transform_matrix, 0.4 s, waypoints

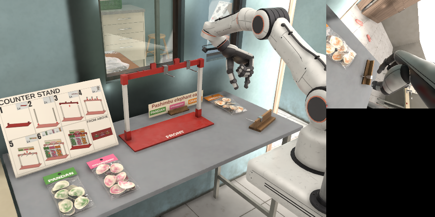R 624 -250 192, -48 15 -86, -20 -98 -6, 12, tips 30 38 177, 29 94 178, 8 50 102, -13 47 96, -28 48 87. Base. Camera -327 810 722, 76 -49 -43, -54 -84 -1
matrix: 0.852 -0.202 -0.484 0.624 -0.144 -0.978 0.154 -0.250 -0.504 -0.062 -0.862 0.192; gripper: 0.012; thumb: 0.030 0.038 0.177; index: 0.029 0.094 0.178; middle: 0.008 0.050 0.102; ring: -0.013 0.047 0.096; little: -0.028 0.048 0.087
base: 0.000 0.000 0.000

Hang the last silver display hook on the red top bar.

matrix: 0.700 -0.590 -0.401 0.578 -0.478 -0.805 0.351 -0.263 -0.530 -0.054 -0.846 0.150; thumb: 0.029 0.039 0.177; middle: 0.008 0.051 0.103; ring: -0.013 0.047 0.095; little: -0.026 0.048 0.088
